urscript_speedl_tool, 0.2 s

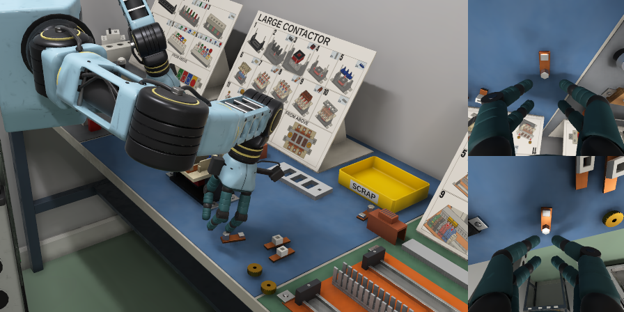R -12 630 941, -30 95 -9, 31 0 -95, 16, tips 19 -16 131, 19 16 132, -19 16 131, -19 -16 131. L -145 632 1425, 19 95 25, -79 0 62, 38, tips 19 27 131, 19 -27 131, -19 -27 131, -19 27 131. Base. Camera 681, 1 47 88, 100 -3 0

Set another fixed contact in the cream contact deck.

speedl(in_tool([0.000, 0.000, 0.000, 0.00, 0.00, 0.00]), a=5) # right
rq_move(218) # right
set_thumb([0.000, 0.000, 0.000]) # right
set_index([0.000, 0.000, 0.000]) # right
set_middle([0.000, 0.000, 0.000]) # right
set_ring([0.000, 0.000, 0.000]) # right
speedl(in_tool([0.000, 0.000, 0.000, 0.00, 0.00, 0.00]), a=5) # left
rq_move(168) # left
set_thumb([0.000, 0.000, 0.000]) # left
set_index([0.000, 0.000, 0.000]) # left
set_middle([0.000, 0.000, 0.000]) # left
set_ring([0.000, 0.000, 0.000]) # left
set_base([0.000, 0.000, 0.00])
